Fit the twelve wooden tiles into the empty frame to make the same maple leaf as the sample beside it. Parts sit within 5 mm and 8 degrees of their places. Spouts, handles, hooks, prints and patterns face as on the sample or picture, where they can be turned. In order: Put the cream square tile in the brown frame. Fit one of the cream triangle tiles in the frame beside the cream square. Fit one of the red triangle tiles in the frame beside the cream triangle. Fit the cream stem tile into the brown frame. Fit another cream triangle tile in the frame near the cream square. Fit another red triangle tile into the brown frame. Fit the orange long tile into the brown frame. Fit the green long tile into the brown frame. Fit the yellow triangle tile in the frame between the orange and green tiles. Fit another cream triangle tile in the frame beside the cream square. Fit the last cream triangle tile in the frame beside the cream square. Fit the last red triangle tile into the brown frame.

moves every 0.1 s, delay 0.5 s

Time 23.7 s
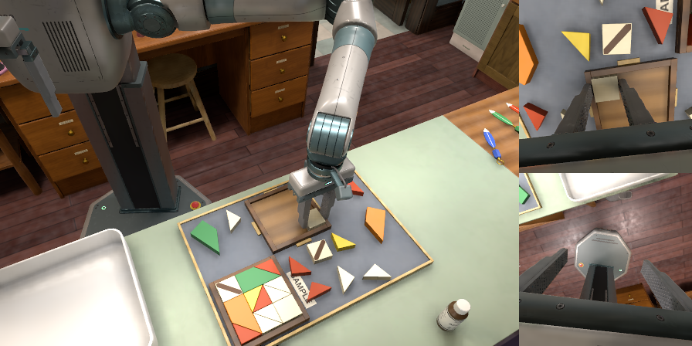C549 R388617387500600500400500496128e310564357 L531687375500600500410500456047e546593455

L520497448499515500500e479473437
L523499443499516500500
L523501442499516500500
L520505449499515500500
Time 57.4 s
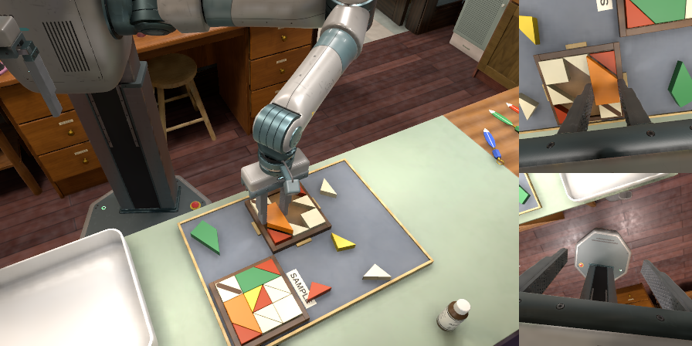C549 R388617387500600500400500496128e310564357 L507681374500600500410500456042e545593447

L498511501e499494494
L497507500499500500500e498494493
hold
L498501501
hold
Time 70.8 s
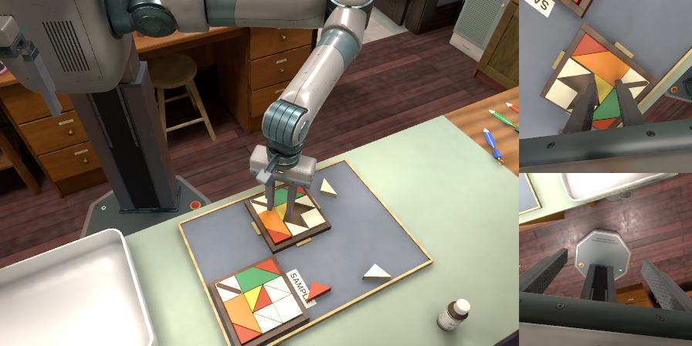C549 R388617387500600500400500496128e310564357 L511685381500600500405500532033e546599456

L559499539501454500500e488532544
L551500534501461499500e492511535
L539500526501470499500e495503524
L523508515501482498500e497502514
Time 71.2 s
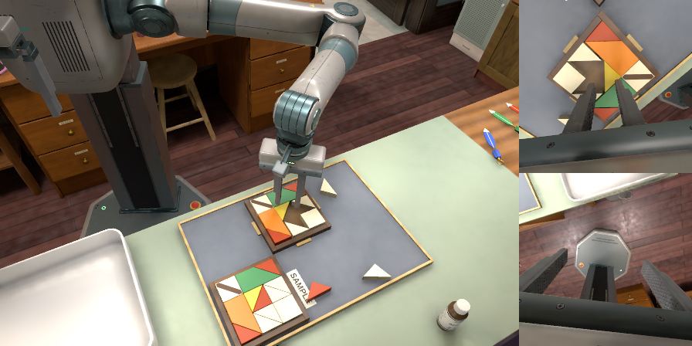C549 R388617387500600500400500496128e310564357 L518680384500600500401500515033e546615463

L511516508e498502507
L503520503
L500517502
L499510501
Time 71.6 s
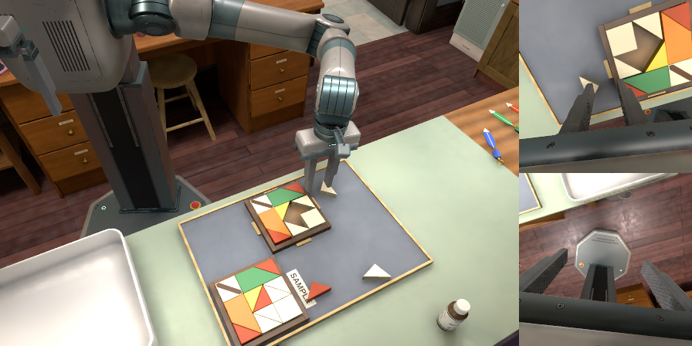C549 R388617387500600500400500496128e310564357 L536680396499600499406499467039e541630478

L499504501
hold
hold
hold
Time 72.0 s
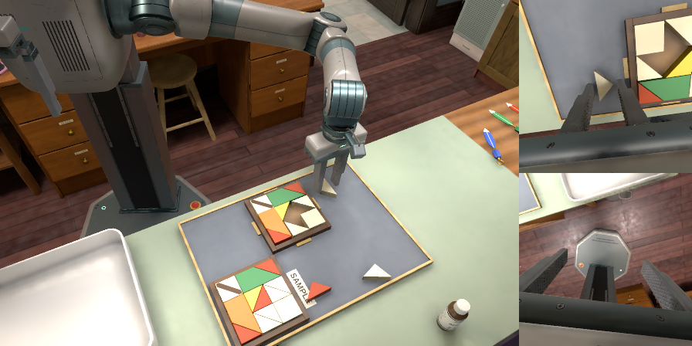C549 R388617387500600500400500496128e310564357 L540685399500600500410500457039e540631483

L499498501500500500484
hold
hold
hold
L497493499500497500493
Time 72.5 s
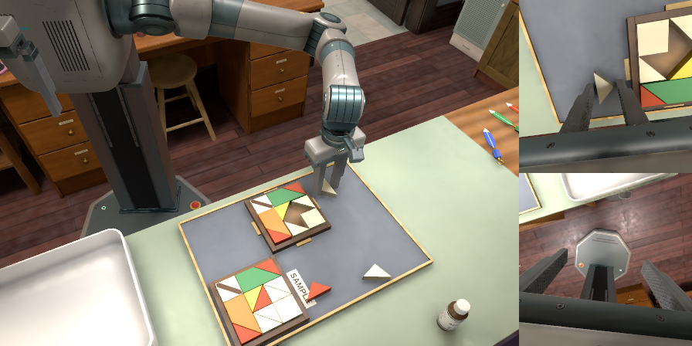C549 R388617387500600500400500496128e310564357 L540688399500600500410500457039e540631483

L492481494500490500504
L485472486500480500500
L476471476500469500500
L469478469500460500500
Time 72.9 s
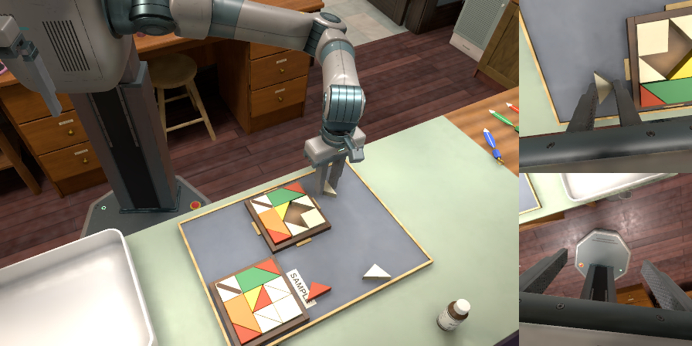C549 R388617387500600500400500496128e310564357 L540687399500600500410500457028e540631483

L465489466500455500500e513459462
L467499469499457500500e511455466
L473506475499465501500e507462470
L481508484499476501500e504472479
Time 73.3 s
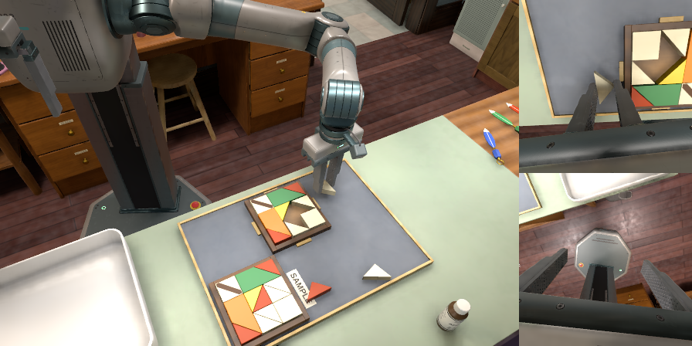C549 R388617387500600500400500496128e310564357 L538682396500600500417500444028e541630480

L489506491499487501500
hold
hold
hold
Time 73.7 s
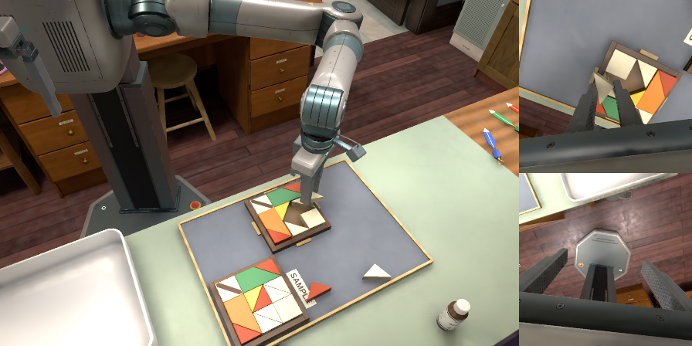C549 R388617386500600500400500496128e310564357 L527679384501600501453501412028e545617468

hold
L499500501
L499503501
L500506501
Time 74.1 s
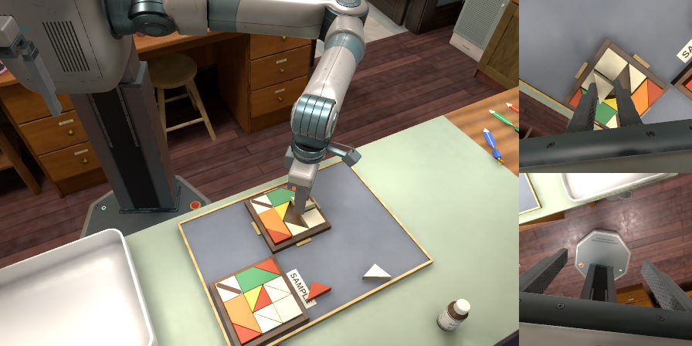C549 R388617387500600500400500496128e310564357 L523681381500600500467500406028e546610463

L500508501
L500507501
L500505502
hold
hold
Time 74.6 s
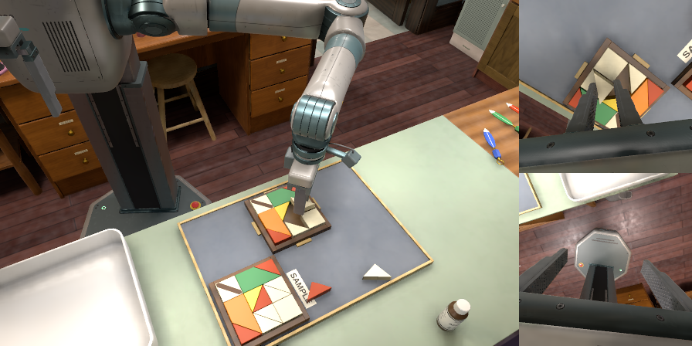C549 R388617387500600500400500496128e310564357 L523682381500600500467500406028e546610463

hold
hold
L499499501500500500510
L499499501500500500506
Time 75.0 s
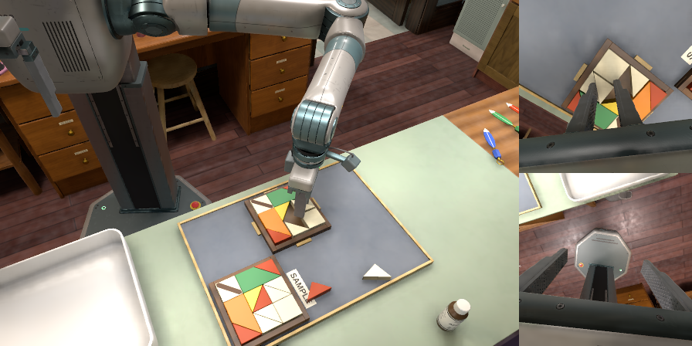C549 R388617387500600500400500496128e310564357 L524684381500600500467500406028e546610463

hold
hold
L503493497499499500500
L510482490499497500500
L521478478500494500500
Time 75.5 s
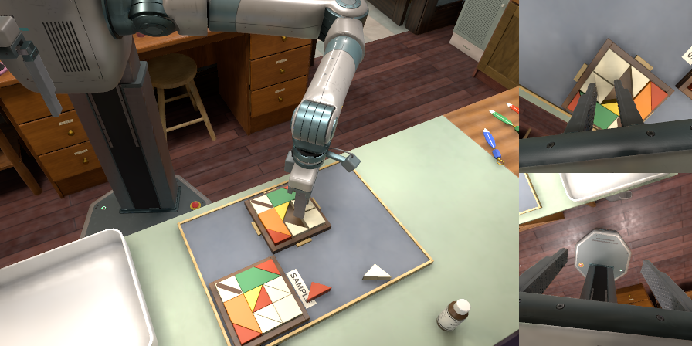C549 R388617387500600500400500496128e310564357 L524685381500600500467500406038e546610463

L534483466500491500500
L543491456500489500505
L549496451500488499500e492443446
L550497448500488499500e487451440
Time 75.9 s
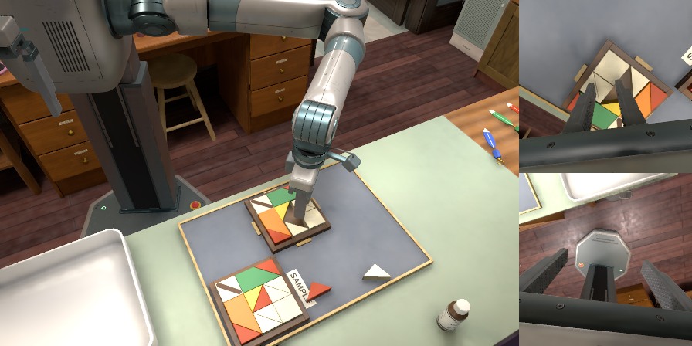C549 R388617387500600500400500496128e310564357 L524684381500600500468500405034e546610463

L550498448499487499500e483463435
L548500449499488499500e480476435
L545502453499489499500e478487437
L536508463499491499500e479495444
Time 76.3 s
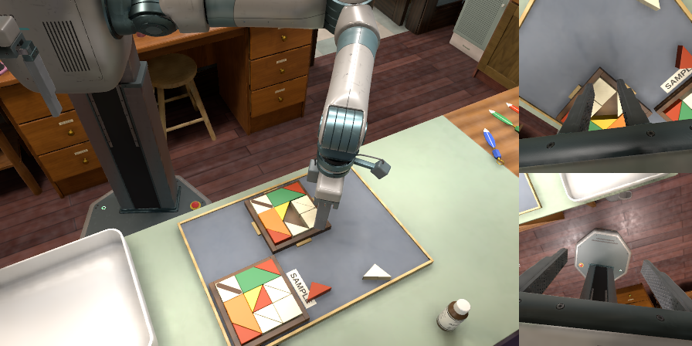C549 R388617387500600500400500496128e310564357 L536679369499600501478500403039e546598454

L523516476499494499500e483501458
L511520488e489506473
L504519497e493505484
L500513501
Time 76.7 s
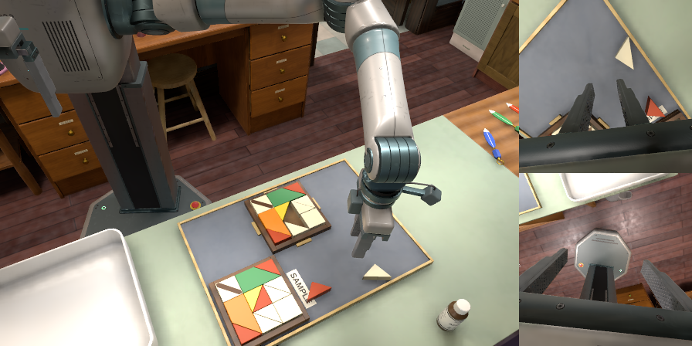C549 R388617387500600500400500496128e310564357 L553679352499600501492501400039e542584434

hold
hold
L499499501
hold
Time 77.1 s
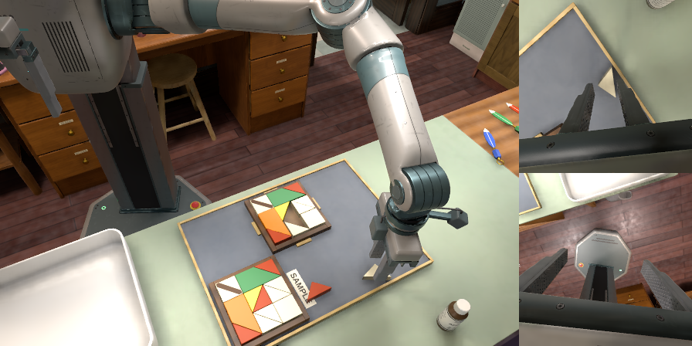C549 R388617386500600500400500496128e310564357 L561685343500600501499501400039e536583418

hold
hold
hold
hold
L498498502
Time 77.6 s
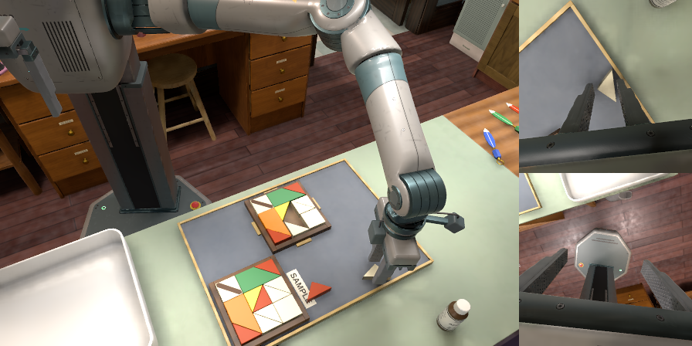C549 R388617387500600500400500496128e310564357 L561688343500600500498500400039e535583417

hold
hold
L499498501
hold
hold
L499498501500500500484
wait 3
L497496503500500500493
L490485508500502500500
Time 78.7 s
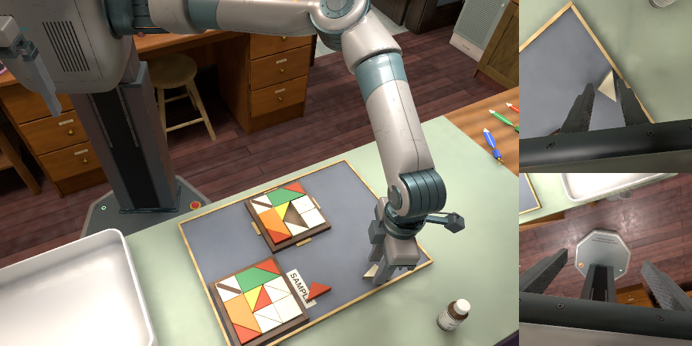C549 R388617387500600500400500496128e310564357 L561688343500600500498500400039e535583417

L480473516499504500504
L465467527499508500500
L452468538500510500500
L443478546501513500500
L439489548501514500500
L438501549501514501500
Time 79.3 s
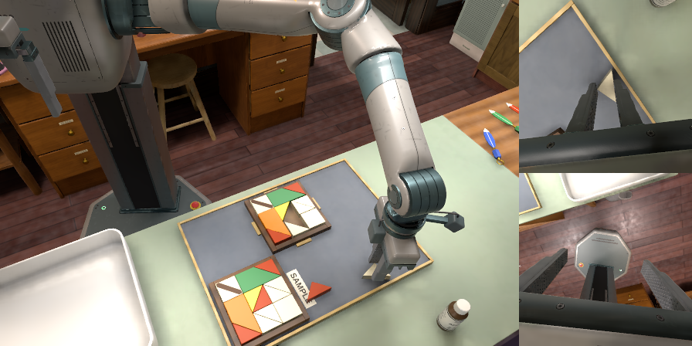C549 R388617386500600500400500496128e310564357 L560686344500600500498500400028e536583418

L439508548501514501500
L448512541501512501500
L460512532501509501500
L476508520
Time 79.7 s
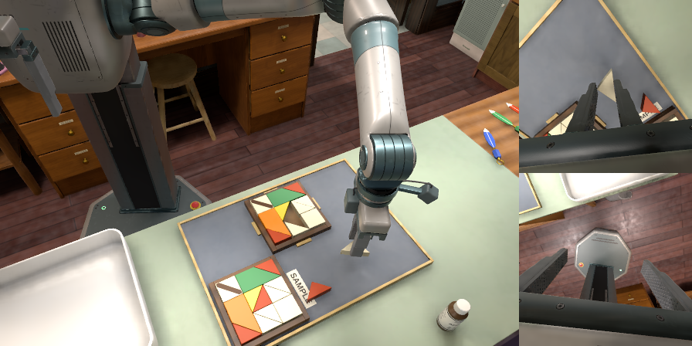C549 R388617387500600500400500496128e310564357 L549677352501600499490499401028e541578435

L488504511
L496501505501501500500
hold
hold
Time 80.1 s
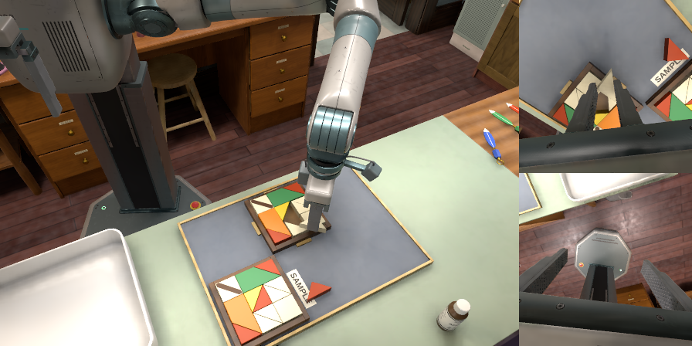C549 R388617387500600500400500496128e310564357 L527678369501600499472499404028e545587450

hold
hold
hold
L500499502
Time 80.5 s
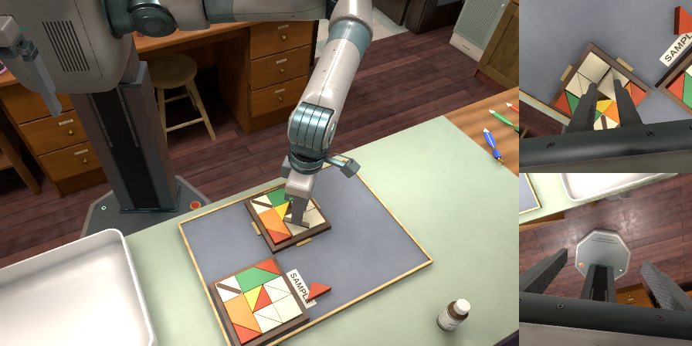C549 R388617387500600500400500496128e310564357 L521680374500600500468500405028e546591453

hold
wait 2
L499500502
L499503502
L500506502
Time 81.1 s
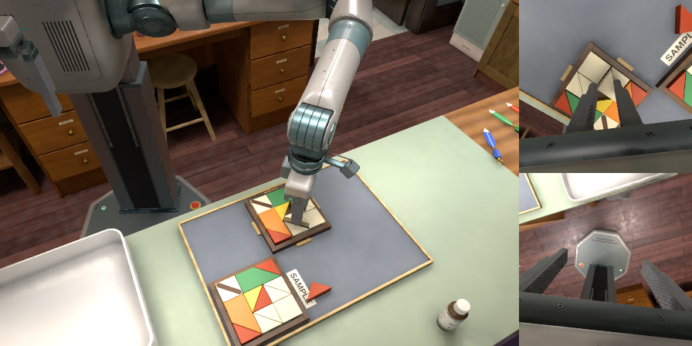C549 R388617387500600500400500496128e310564357 L521681374500600500467500405028e546591452

L500508501
L500508501
L499506501
hold
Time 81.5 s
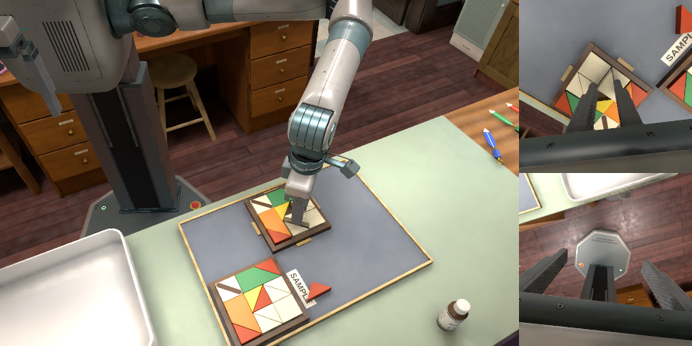C549 R388617387500600500400500496128e310564357 L522681374500600500468500405028e546591453

L499500501
hold
hold
L499498501500500500510
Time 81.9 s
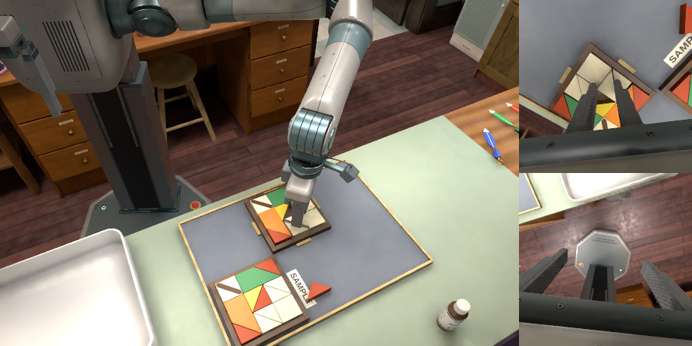C549 R388617387500600500400500496128e310564357 L522684374500600500467500405028e546590451

L499498501500500500505
hold
hold
L500497500500499500500
L502489491500493500500
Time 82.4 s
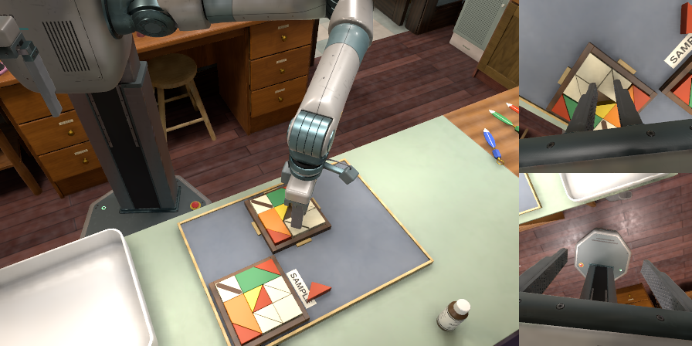C549 R388617387500600500400500496128e310564357 L522685374500600500467500405028e545590451

L504480477500485500500
L506481460500476499500
L507488445500468499500
L509495434499462499506
L510498425499457500500
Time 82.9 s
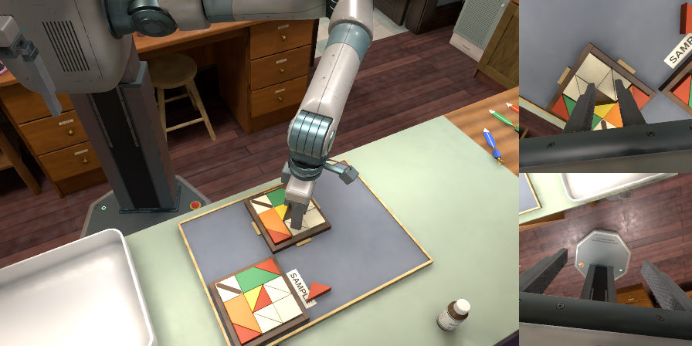C549 R388617387500600500400500496128e310564357 L522685374500600500468500405033e545589451

L510499428499459500500
L507500441499466500500
L504506461498477500500
L502514481
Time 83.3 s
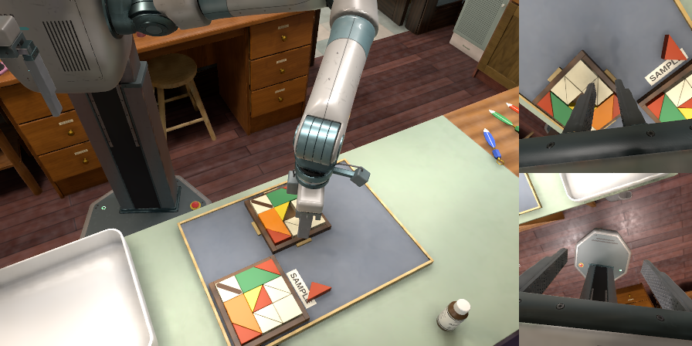C549 R388617387500600500400500496128e310564357 L524680365500600501486501401033e541577438

L502519494
L501518500
L500513501
hold
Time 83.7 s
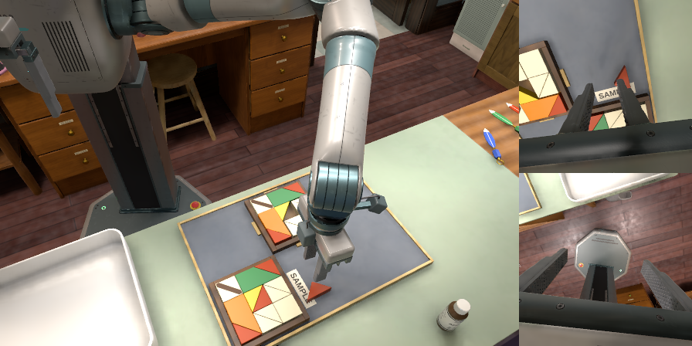C549 R388617386500600500400500496128e310564357 L527680339500600502536502407039e530571413

hold
hold
hold
L499498501500499500484
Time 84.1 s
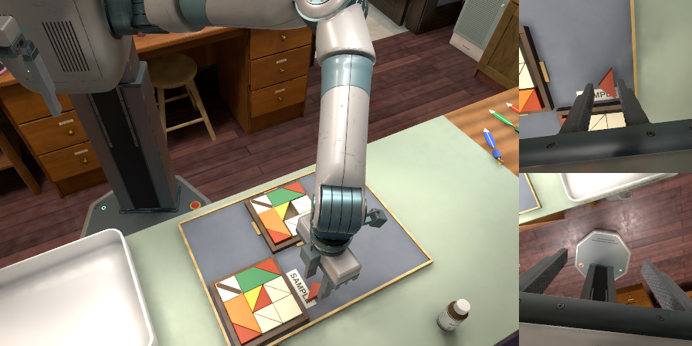C549 R388617387500600500400500496128e310564357 L528685334500600500546500411039e528574408

hold
hold
hold
L499496502500502499500
